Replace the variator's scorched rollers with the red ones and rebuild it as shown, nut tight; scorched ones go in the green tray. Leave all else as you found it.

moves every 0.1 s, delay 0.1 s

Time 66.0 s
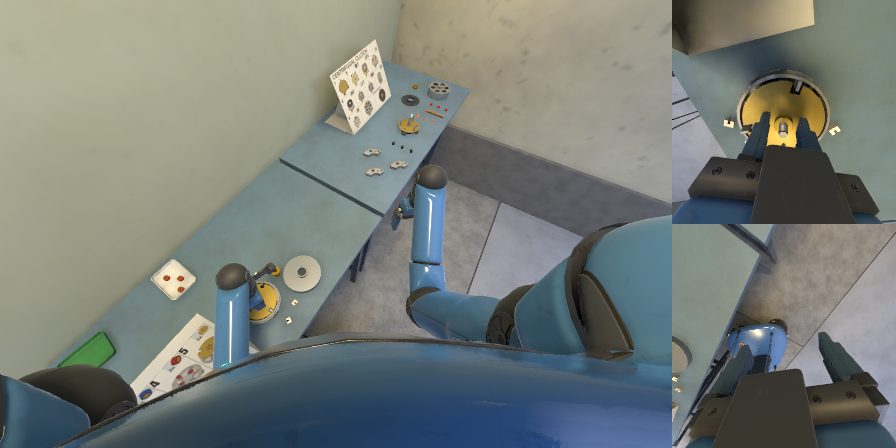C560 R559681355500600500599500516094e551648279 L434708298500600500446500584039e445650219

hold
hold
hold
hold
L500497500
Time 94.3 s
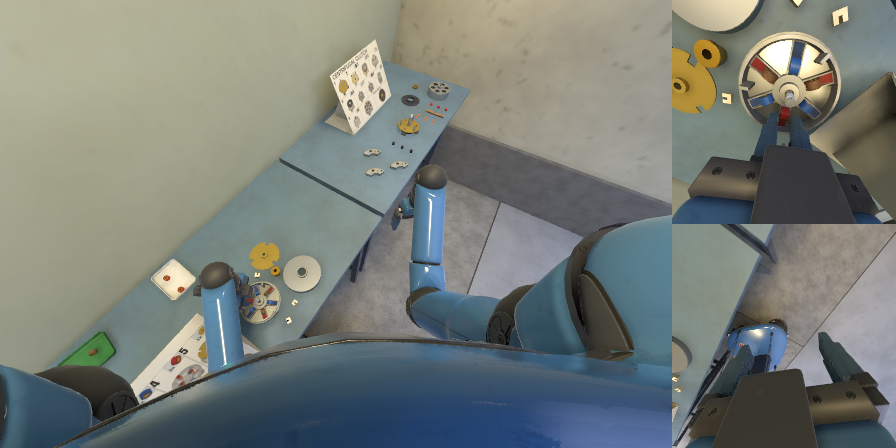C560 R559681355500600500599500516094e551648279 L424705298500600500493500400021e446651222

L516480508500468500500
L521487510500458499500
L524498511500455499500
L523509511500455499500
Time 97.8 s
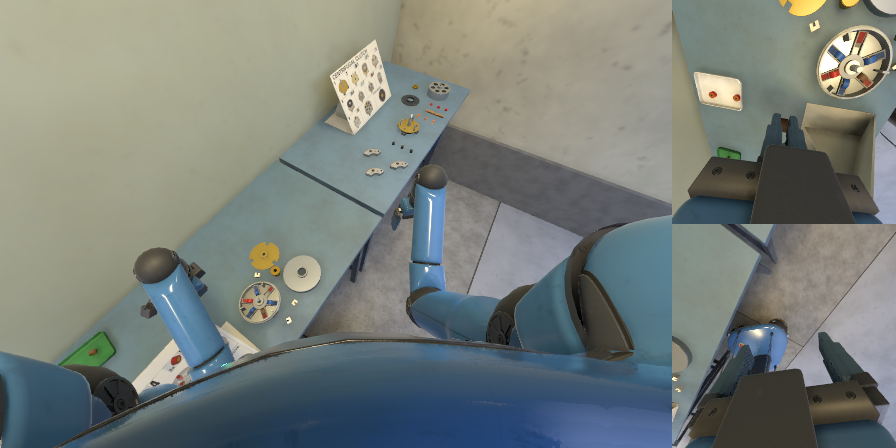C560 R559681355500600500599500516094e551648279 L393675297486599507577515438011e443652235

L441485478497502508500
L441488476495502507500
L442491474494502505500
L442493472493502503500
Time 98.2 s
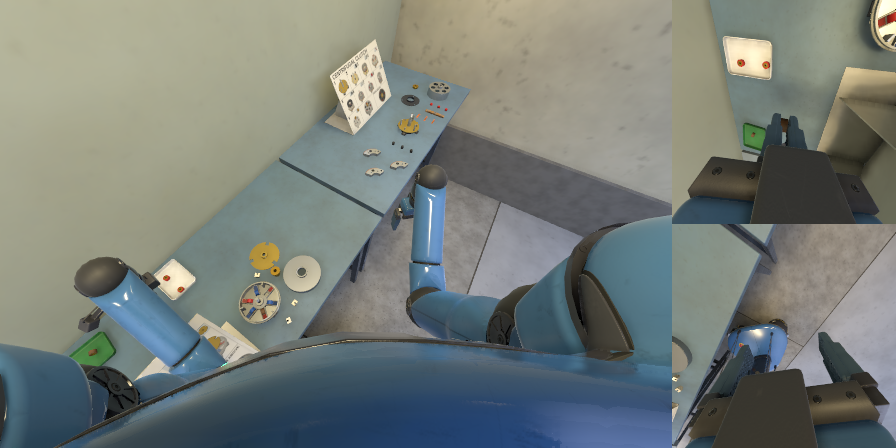C560 R559681355500600500599500516094e551648279 L371670288477597503573519435011e437651240

L443496470493502501500
L444499469492503498500
L444503467492503495500
L444506467493502493500
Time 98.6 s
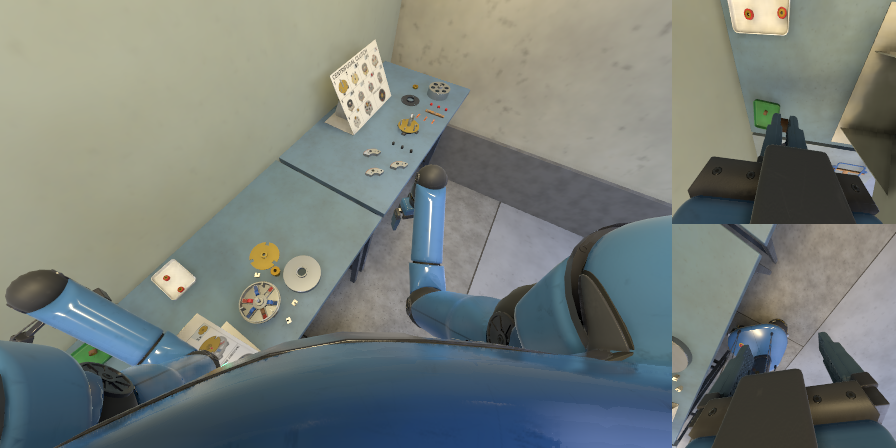C560 R559681355500600500599500516094e551648279 L343668274478597493570511430011e417647247

L446509466494503494500
L447512465496503497500
L449517465497503500500
L451522466498503502500
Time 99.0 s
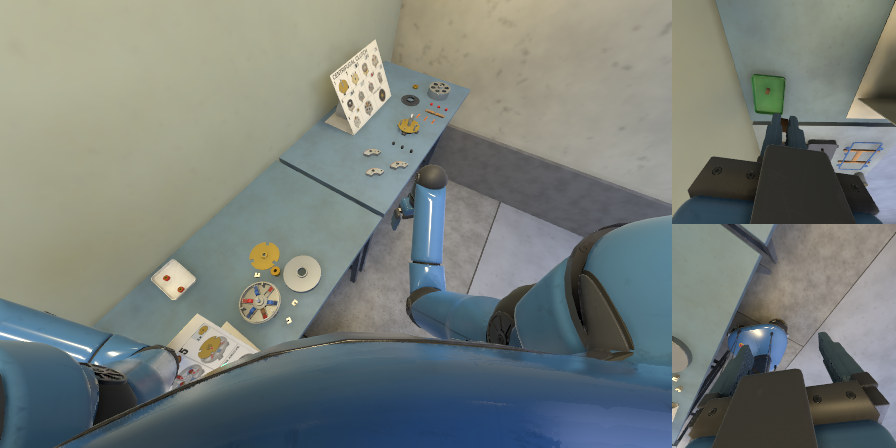C560 R559681355500600500599500516094e552648279 L320673259486598487568500427011e400640246

L454528468498503503500
L457535471498503503500
L465545480499504503500
L475551491499504503500
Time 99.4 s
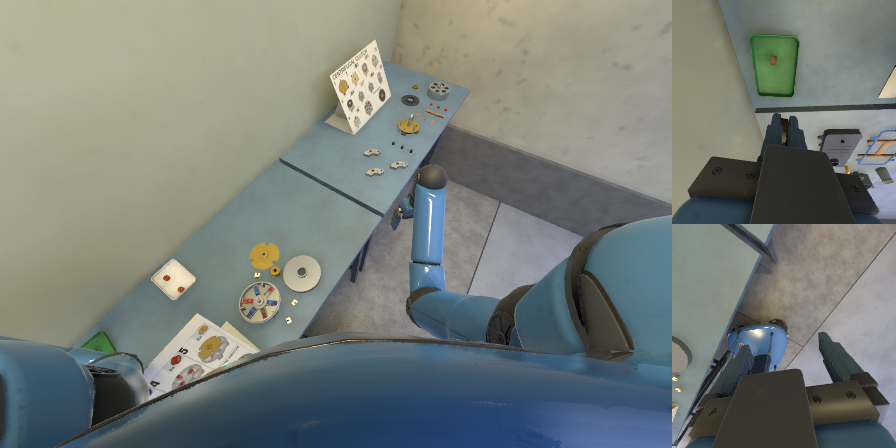C560 R559681355500600500599500516094e551648279 L300687246483597485564499424011e388634243

L491551507
L504545521499502502500
L511535524
L511525520
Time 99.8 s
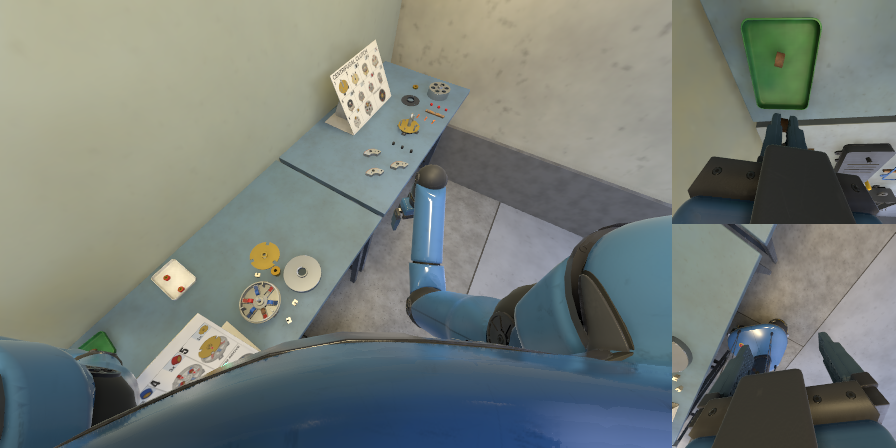C560 R560681355500600500599500516094e552648279 L297706249480597484562500421011e386631245

L507521512
L503520504
L500516500
L500511499
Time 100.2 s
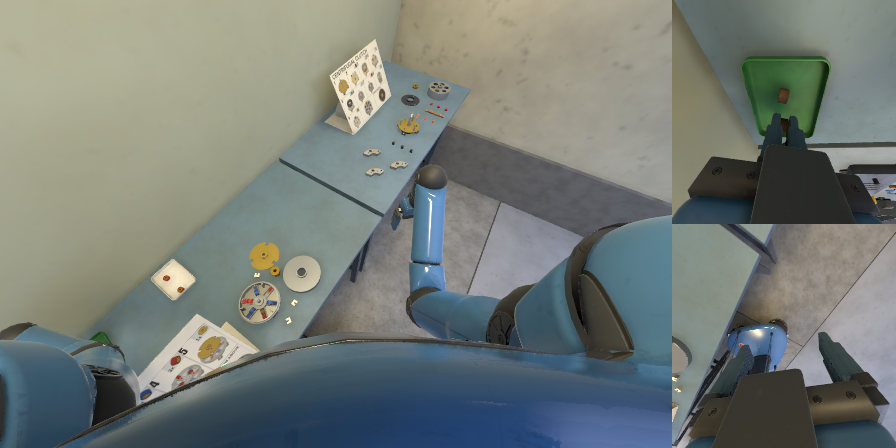C560 R559681354500600500599500516094e551648279 L300716254479596484561500421011e385630248

L500506499
L500502500500500500510
hold
L501500500
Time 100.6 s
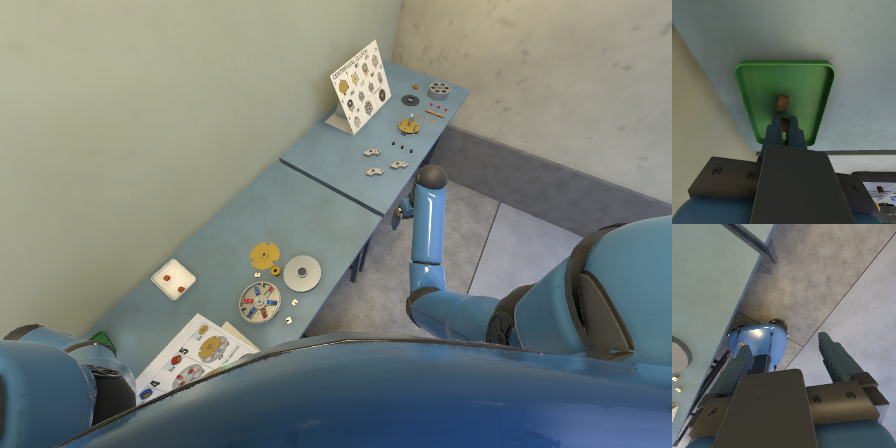C560 R559681355500600500599500516094e552648279 L300719254479597484561500421012e383628248

hold
hold
hold
L500498500
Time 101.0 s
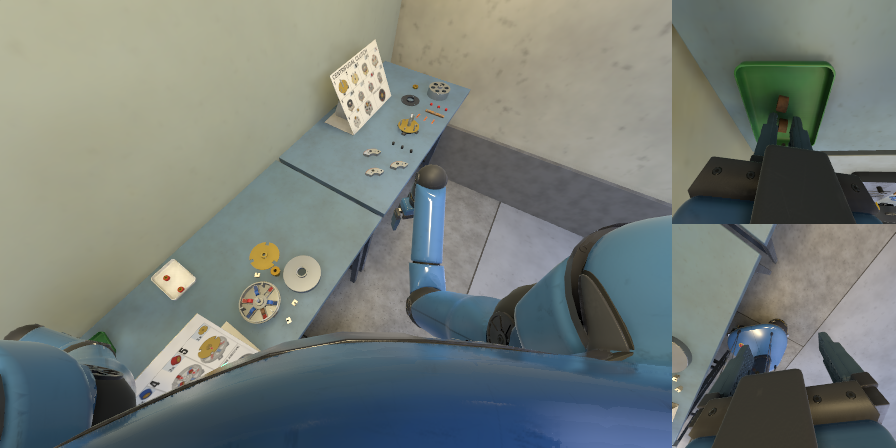C560 R559681355500600500599500516094e551648279 L300719254479597484561500421021e383628248

L500494500
L500489500
L501485502501500500507
L506486509502499498500
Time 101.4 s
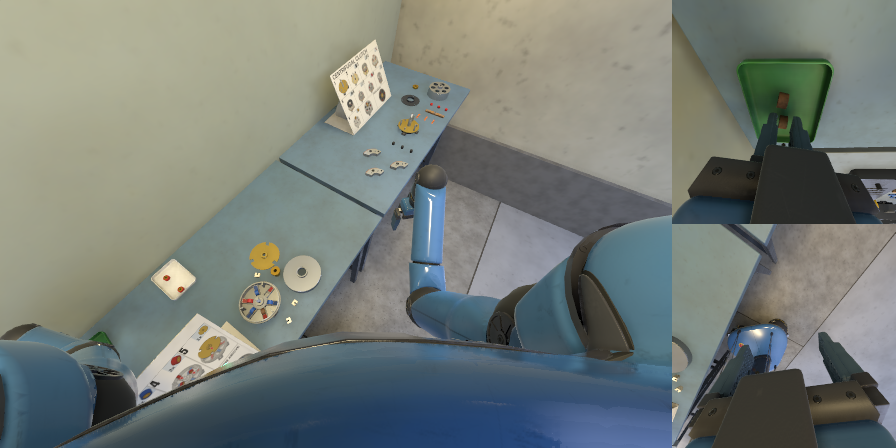C560 R559681355500600500599500516094e552648279 L300716255479597484561500421021e386631248

L513490519503497496500
L521492533505494493500
L528493546508493491500
L531494551509492490500
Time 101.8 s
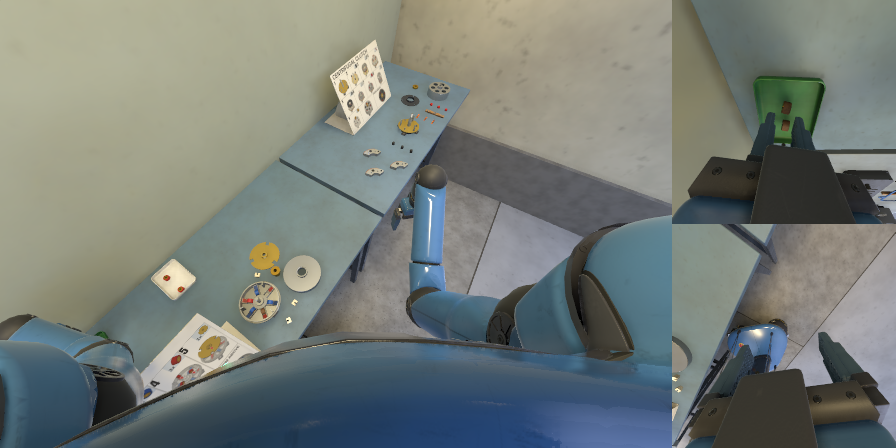C560 R559681355500600500599500516094e551648279 L306712263486598488565500424028e388632250

L533496552510491490500
L533497553511491490500
L533499553511492490500
L533500553511492490500
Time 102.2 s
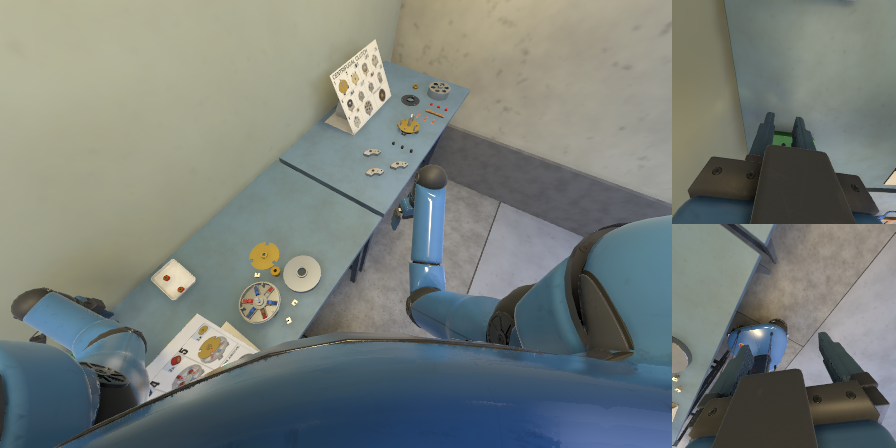C560 R559681355500600500599500516094e551648279 L321710289503600504575501434028e392634257

L533501552511491491500
L533503552512491491500
L531505549512492492500
L524506538509494494500
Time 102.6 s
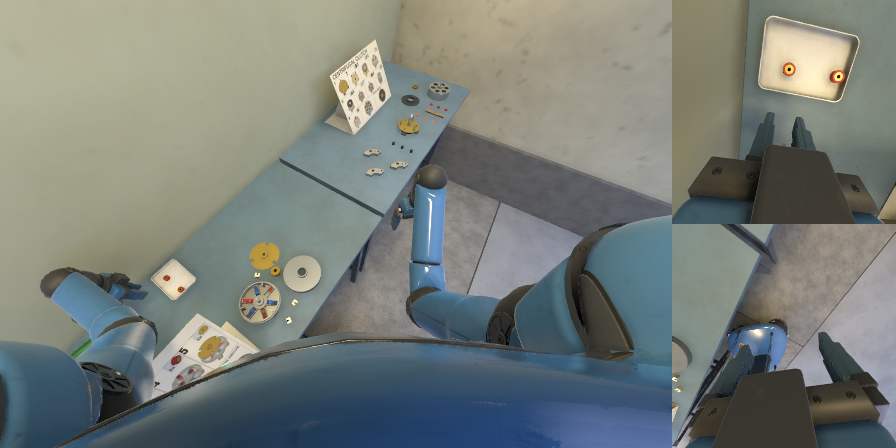C560 R559681355500600500599500516094e552648279 L334710309513597519582500443028e395634261

L516507526506496496500
L508504513
L502501503502499500500
L500500500
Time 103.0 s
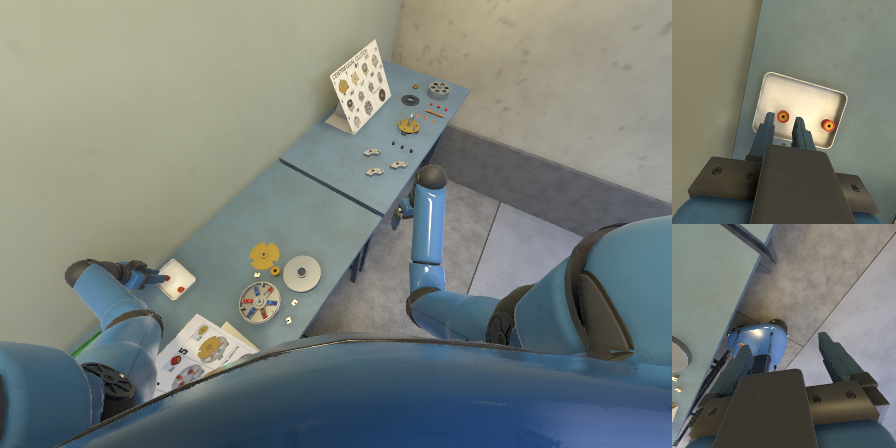C560 R559681354500600500599500516094e551648279 L342713321517594529586500449028e397634263

hold
hold
hold
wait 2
L500508500
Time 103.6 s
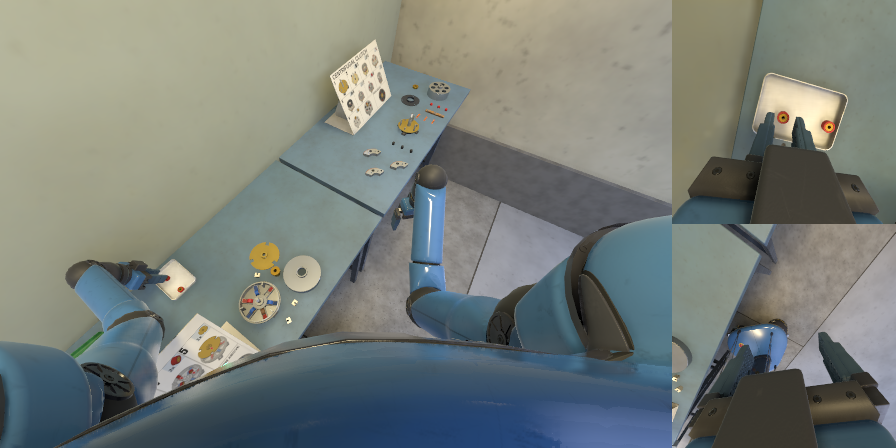C560 R559681355500600500599500516094e551648279 L342713321517594530586500449028e397634263

L500516500
L500516500
L500511500
L500507500
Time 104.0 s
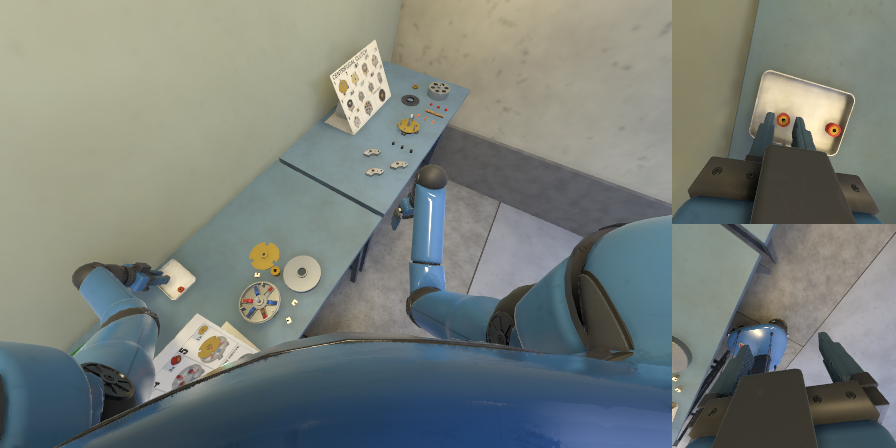C560 R559681355500600500599500516094e551648279 L342718321517594530586500449028e395632265

L500505499
hold
hold
L500499500500500500481
